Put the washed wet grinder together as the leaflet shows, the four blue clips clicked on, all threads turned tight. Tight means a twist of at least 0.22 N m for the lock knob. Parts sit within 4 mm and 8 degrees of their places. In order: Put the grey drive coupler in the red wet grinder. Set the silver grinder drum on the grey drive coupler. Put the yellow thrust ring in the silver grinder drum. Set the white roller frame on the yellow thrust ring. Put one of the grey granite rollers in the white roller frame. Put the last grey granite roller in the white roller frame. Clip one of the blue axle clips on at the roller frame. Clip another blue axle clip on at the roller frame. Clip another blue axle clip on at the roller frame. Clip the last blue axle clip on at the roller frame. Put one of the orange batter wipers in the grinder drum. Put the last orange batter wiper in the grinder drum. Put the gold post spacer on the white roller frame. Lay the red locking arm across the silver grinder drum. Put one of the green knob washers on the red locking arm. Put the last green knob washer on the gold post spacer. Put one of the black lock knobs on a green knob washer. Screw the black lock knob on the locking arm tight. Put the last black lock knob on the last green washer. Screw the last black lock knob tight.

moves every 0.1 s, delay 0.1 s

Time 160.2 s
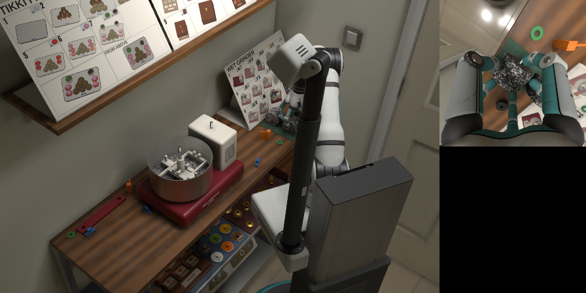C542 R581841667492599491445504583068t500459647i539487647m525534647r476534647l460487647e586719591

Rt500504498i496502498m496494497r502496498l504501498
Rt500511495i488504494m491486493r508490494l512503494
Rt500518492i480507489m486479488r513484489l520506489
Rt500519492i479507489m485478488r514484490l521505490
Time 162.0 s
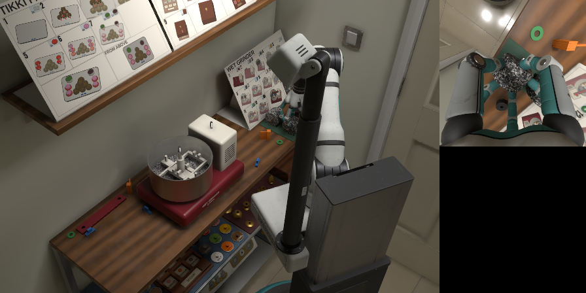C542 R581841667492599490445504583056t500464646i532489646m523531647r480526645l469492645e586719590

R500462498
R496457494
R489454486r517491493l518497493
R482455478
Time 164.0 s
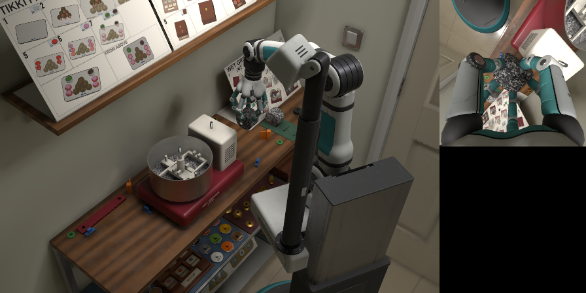C542 R526783606493599491444504583056t500464646i532489646m523531647r481526646l469491646e583689530

R463492463
R462493463
R462494463l517492494
R461495463
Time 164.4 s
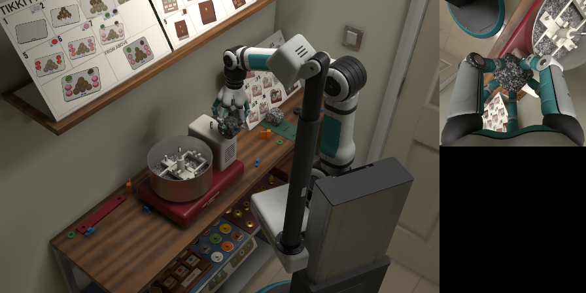C542 R509780589493599491444504583056t500463646i532490646m523531646r481526646l469491646e584689527

R460495464499499501500
R459496466
R458498467
R456499469
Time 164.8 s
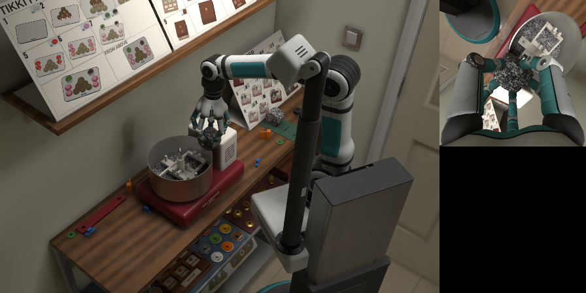C542 R494779575494599491443504582056t500463646i532490646m523531646r481526646l469491646e580689528

R454501472
R453505481r518495494
R454509493
R462513503
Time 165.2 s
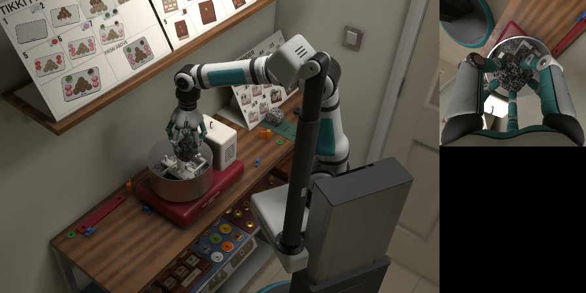C542 R471780561494599491443504582056t500463646i532490646m523531646r481526646l469490646e567692532

R474519507
R487523506
R496524503
R500522501
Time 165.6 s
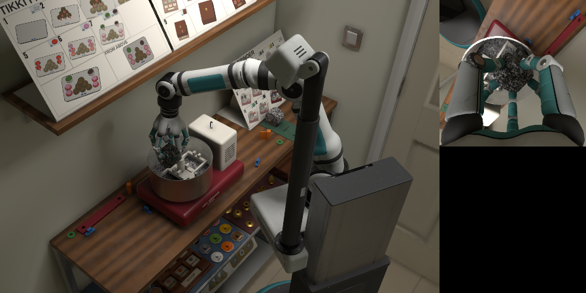C542 R459789563494599490443504582056t500464646i532490646m523531646r481527646l469491646e555696536

R501519500
R501514500
R501508500
R502503500
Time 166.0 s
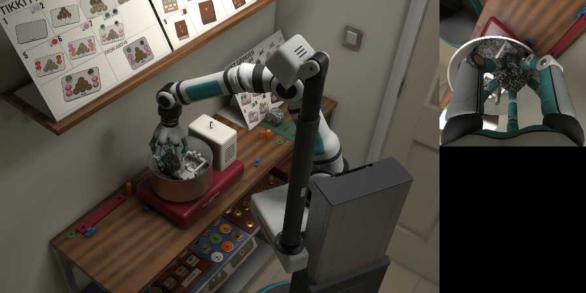C542 R458798563493599490443504582056t500464646i532490646m523531646r481527646l469491646e552697537

R502500500
hold
hold
hold
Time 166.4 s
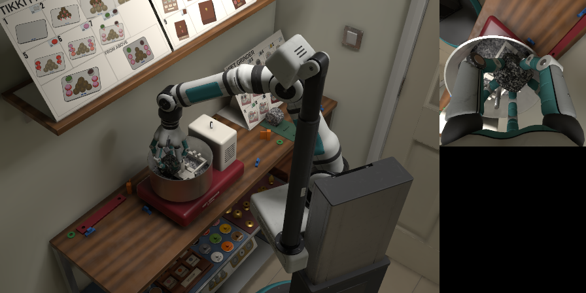C542 R458800563493599490443504582056t500464646i532490646m523531646r481527646l469490646e551698537

hold
hold
Rm484475486r517495494l516492495
hold
hold
hold
hold
R503497500
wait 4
R502498500
R503499500
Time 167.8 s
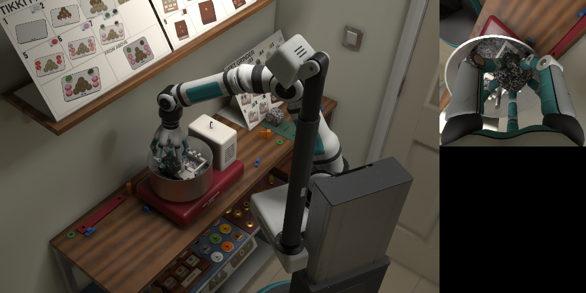C542 R459800564493599490443504582056t500464646i532490646m523531646r480527646l469490646e551697537

R503501500
R502502500
R501503500
R501502500
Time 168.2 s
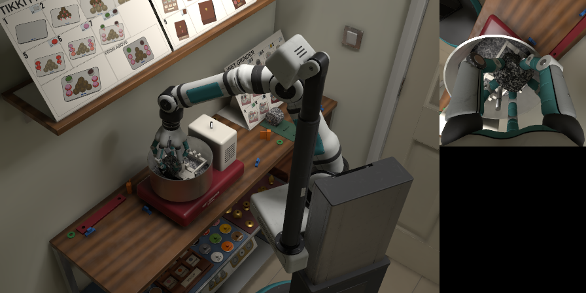C542 R459802564493599490443504582056t500464646i532490646m523531646r480527646l469490646e551698537

R502502499
R502502499
R502502499t501519492m485474485r516496494l515492494
R502502500
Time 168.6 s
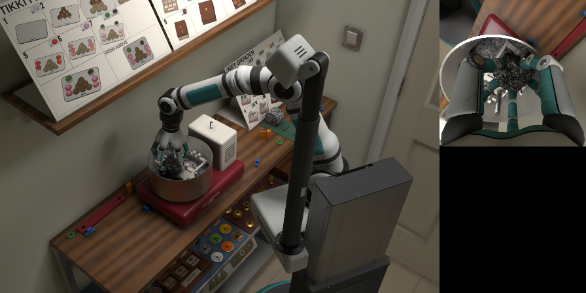C542 R459804564493599490443504582056t500464646i532490646m523531646r480527646l469490646e550698538

R501503500t501519492m485475486
R501503499t501518493
R502502499
R502502499
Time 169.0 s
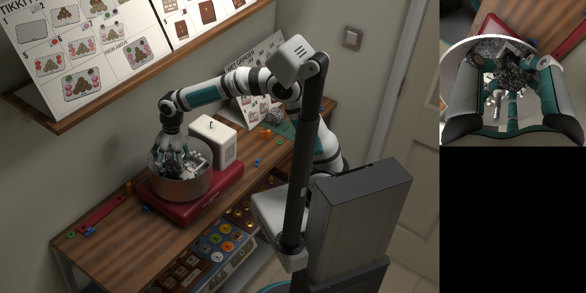C542 R459807564493599490443504582056t500464646i532490646m523531646r480527646l469490646e549699538

R501502500
R501503500
R502503500
R502502499
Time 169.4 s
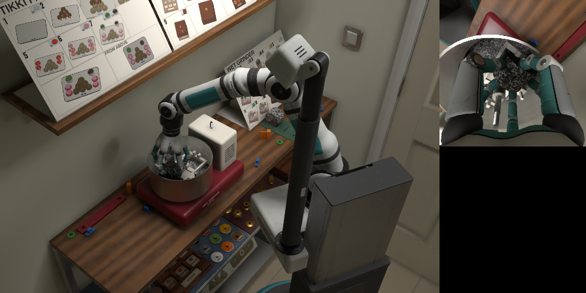C542 R459809564493599490443504582056t500463646i532490646m523531646r480527646l469490646e548699538

R501501499
R501502499
R502503500
R502503500
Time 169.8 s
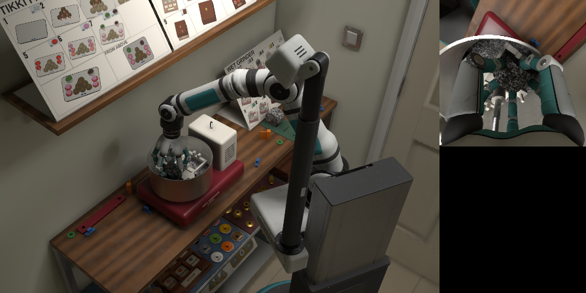C542 R459811564493599490443504582056t500463646i532490646m523531646r480527646l469490646e547700539

R502502500
R502502499
R501503499
R501502499
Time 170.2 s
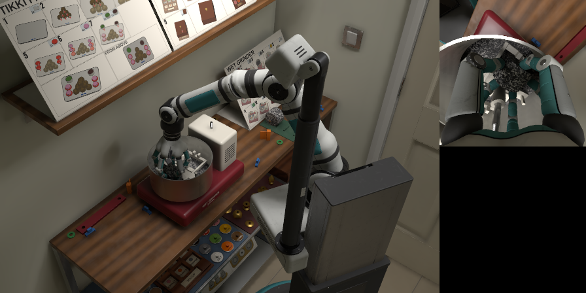C542 R459813564493599490443504582056t500463646i532490646m523531646r481527646l469490646e547700539

Rt501518493i480508491
hold
hold
R501497500501502500500t501519493i479509490
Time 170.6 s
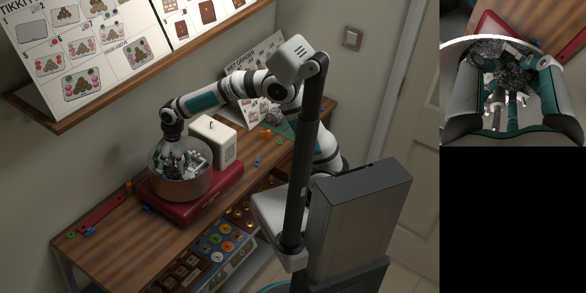C542 R459815564493599490443504582056t500463646i532489646m523531646r481526646l469490646e546700539

R500497500501504500500
R500497500
R500497500500501500500t501519492i480509490r515496495
hold
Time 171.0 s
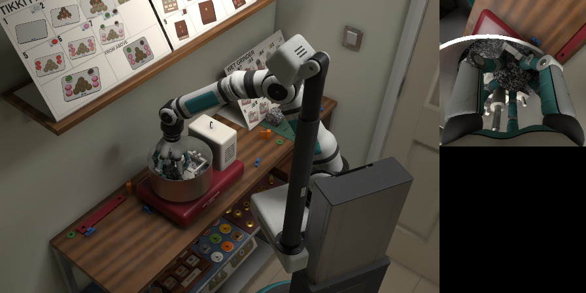C542 R459815564492599491446503584056t500463646i532489646m523531646r481526646l469490646e546700539

hold
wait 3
R501499499t500509497i490505496m492486494r506497498l507499498
Rt500499500i499500500m500499500r500499500l501500500
Ri501500500m500501500r500501500l499500500
